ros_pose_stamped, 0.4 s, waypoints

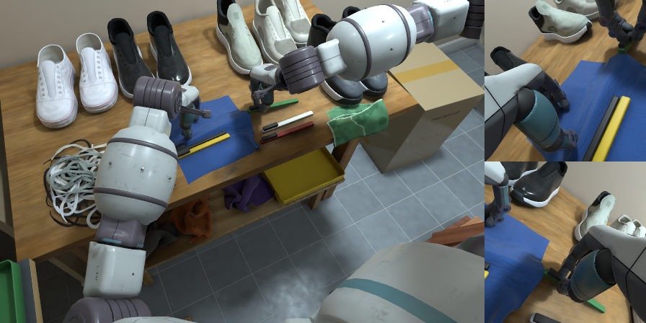R 688 -133 804, 5 -2 -100, 97 -24 5, 5, tips 22 46 153, 29 73 154, 6 70 154. L 763 63 781, 2 -1 -100, -74 67 -2, 45, tips 21 -25 153, 30 -91 155, 6 -91 154. Base. Camera 196 320 1495, 44 -35 -83, -60 -80 1
right_pose: {position: {x: 0.6883, y: -0.1330, z: 0.8038}, orientation: {x: 0.788, y: 0.616, z: 0.014, w: 0.021}}
right_gripper: {position: 0.0048}
right_thumb: {thumb_x: 0.0225, thumb_y: 0.0463, thumb_z: 0.1531}
right_index: {index_x: 0.0293, index_y: 0.0725, index_z: 0.1540}
right_middle: {middle_x: 0.0061, middle_y: 0.0705, middle_z: 0.1540}
left_pose: {position: {x: 0.7626, y: 0.0635, z: 0.7810}, orientation: {x: -0.403, y: 0.915, z: -0.007, w: 0.008}}
left_gripper: {position: 0.0452}
left_thumb: {thumb_x: 0.0213, thumb_y: -0.0252, thumb_z: 0.1532}
left_index: {index_x: 0.0296, index_y: -0.0905, index_z: 0.1547}
left_middle: {middle_x: 0.0060, middle_y: -0.0911, middle_z: 0.1543}
base: {forward: 0.0000, left: 0.0000, turn_left: 0.000}

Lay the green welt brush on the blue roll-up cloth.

right_pose: {position: {x: 0.6876, y: -0.1385, z: 0.8031}, orientation: {x: 0.789, y: 0.614, z: 0.013, w: 0.021}}
right_gripper: {position: 0.0000}
right_thumb: {thumb_x: 0.0225, thumb_y: 0.0590, thumb_z: 0.1491}
right_index: {index_x: 0.0290, index_y: 0.0636, index_z: 0.1511}
right_middle: {middle_x: 0.0065, middle_y: 0.0669, middle_z: 0.1523}
left_pose: {position: {x: 0.7625, y: 0.0635, z: 0.7755}, orientation: {x: -0.403, y: 0.915, z: -0.011, w: 0.010}}
left_gripper: {position: 0.0465}
left_thumb: {thumb_x: 0.0213, thumb_y: -0.0235, thumb_z: 0.1539}
left_index: {index_x: 0.0296, index_y: -0.0907, index_z: 0.1543}
left_middle: {middle_x: 0.0060, middle_y: -0.0912, middle_z: 0.1543}
